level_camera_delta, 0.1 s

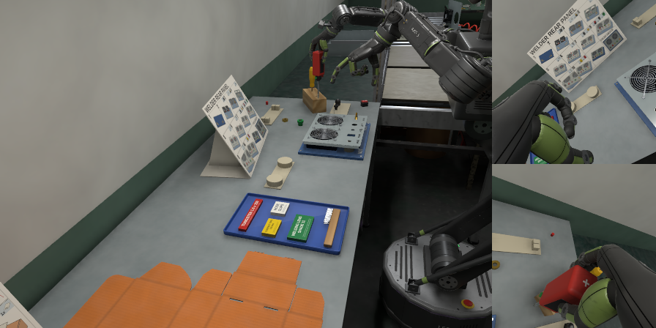R 304 418 1752, -2 100 -1, -60 0 80, 35, tips 16 21 124, 25 71 125, 7 72 125, -10 43 55, -22 42 51. L 338 360 1187, 1 100 0, 94 -1 -35, 61, tips 14 -6 125, 19 -31 88, 4 -132 119, -9 -33 68, -19 -34 62. Base. Camera 690, -3 47 88, 100 7 0

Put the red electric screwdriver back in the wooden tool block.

R503498530501518500485t506543481i497478493m498479491r500499500l501499500 L500500500500500500501t500500500i500500500r500500499l501500501 B500500500
